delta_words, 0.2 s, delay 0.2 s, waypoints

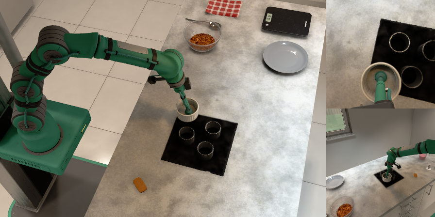R 32 1348 970, 23 97 1, 6 0 -100, 0. Camera 2320, -5 80 59, 100 6 0

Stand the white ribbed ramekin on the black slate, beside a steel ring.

R left 2 down 34 away 1 tipaway 0
